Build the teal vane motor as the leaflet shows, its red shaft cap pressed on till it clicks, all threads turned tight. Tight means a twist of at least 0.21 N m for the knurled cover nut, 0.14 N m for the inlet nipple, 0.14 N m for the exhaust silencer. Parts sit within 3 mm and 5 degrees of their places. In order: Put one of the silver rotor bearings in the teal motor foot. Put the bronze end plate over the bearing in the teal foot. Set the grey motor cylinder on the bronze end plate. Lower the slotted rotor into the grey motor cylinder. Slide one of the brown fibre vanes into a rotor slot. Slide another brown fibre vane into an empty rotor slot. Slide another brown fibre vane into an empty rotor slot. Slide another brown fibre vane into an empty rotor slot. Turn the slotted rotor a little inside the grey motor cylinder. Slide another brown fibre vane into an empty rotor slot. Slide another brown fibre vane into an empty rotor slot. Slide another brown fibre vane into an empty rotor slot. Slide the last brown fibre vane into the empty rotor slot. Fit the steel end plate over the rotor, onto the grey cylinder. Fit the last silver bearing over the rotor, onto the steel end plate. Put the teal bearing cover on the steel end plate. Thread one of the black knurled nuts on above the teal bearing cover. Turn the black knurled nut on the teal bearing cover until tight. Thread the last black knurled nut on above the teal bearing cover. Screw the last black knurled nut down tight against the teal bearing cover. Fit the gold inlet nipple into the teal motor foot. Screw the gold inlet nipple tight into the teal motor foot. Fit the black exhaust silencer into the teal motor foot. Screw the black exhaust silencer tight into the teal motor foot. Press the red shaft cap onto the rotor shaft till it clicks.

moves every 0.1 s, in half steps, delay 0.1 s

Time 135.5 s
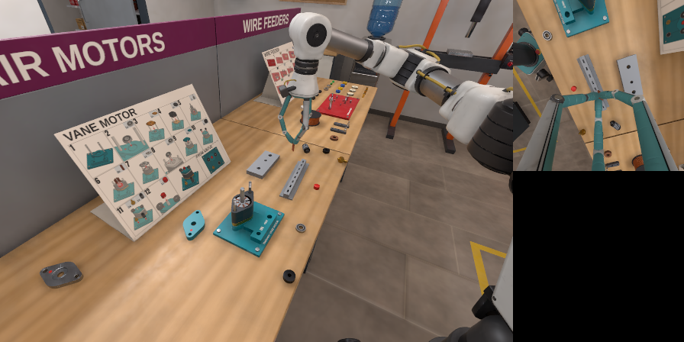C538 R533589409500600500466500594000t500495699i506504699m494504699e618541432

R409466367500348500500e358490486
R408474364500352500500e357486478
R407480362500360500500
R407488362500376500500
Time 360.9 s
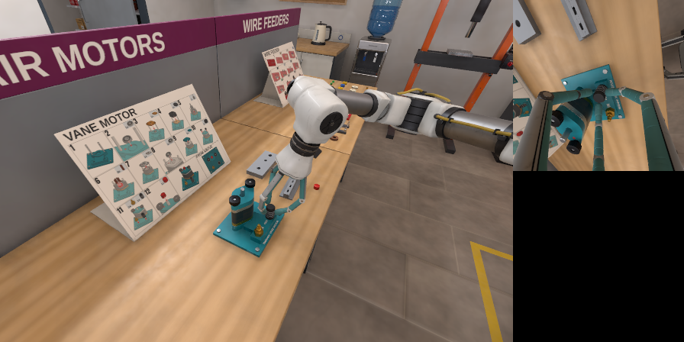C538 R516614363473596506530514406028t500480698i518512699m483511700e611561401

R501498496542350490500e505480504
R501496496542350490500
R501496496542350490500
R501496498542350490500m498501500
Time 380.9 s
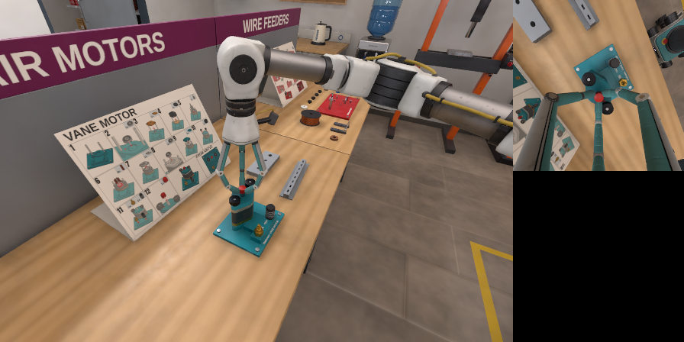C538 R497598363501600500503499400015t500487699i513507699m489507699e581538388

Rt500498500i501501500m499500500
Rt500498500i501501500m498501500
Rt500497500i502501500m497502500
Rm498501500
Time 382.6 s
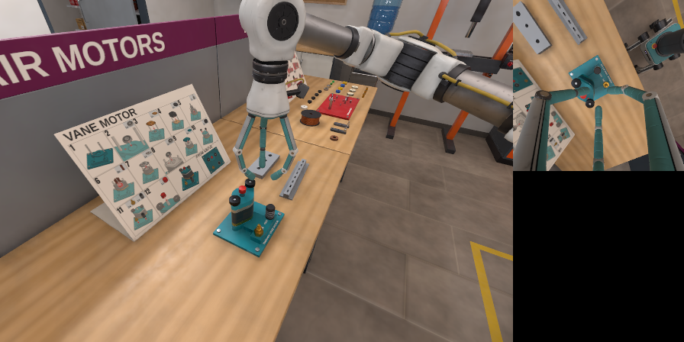C538 R511579356499600501503501400040t500474699i523513699m477513699e589528392

R509496493498500499500
hold
hold
hold
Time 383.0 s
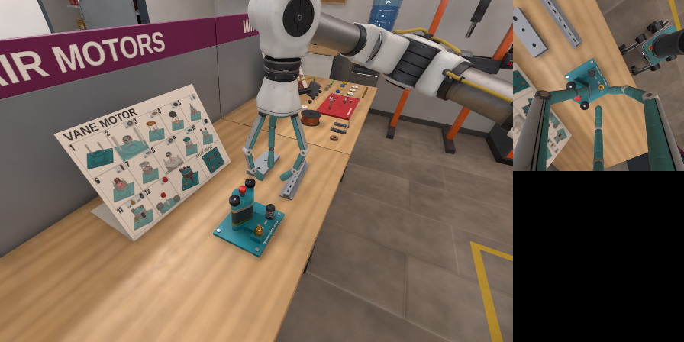C538 R514578354500600500503500400040t500474699i523513699m477513699e591527393

R501498496
hold
hold
hold
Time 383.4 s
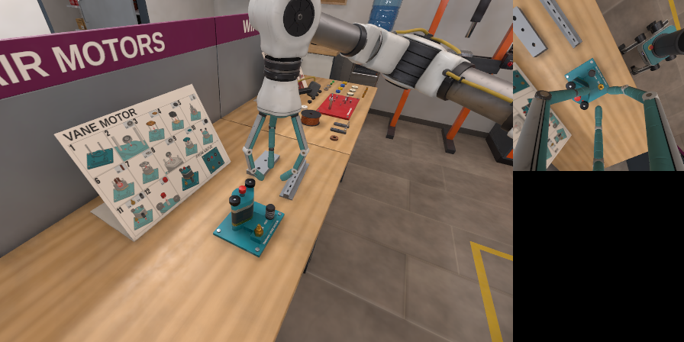C538 R514578354500600500503500400040t500474699i523513699m477513699e591527393

hold
hold
hold
hold
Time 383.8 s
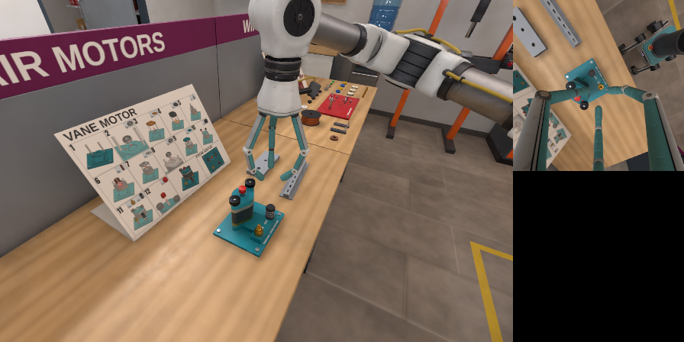C538 R514578354500600500503500400040t500474699i523513699m477513699e591527393

done
